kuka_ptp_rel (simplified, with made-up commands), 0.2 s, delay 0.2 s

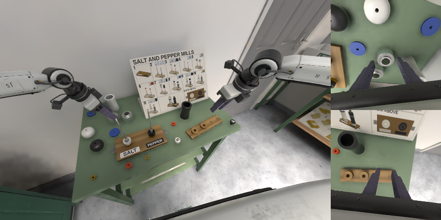R joints 119 73 -122 116 -93 68 30, 465 -339 87, 29 6 -96, 21 -98 1, 34. L joints 105 38 -121 85 -68 52 -20, 574 174 43, 19 -29 -94, 84 54 0, 67. Torso joints 359. Base. Camera 148 -17 469, 68 -14 -72, -21 -98 0

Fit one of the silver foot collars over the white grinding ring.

R: PTP_REL {A1 -0.01, A2 -0.06, A3 0.01, A4 -0.01, A5 0.00, A6 0.01, A7 0.04}
L: PTP_REL {A1 -0.29, A2 -0.10, A3 0.00, A4 -0.20, A5 -0.05, A6 -0.18, A7 -0.09}
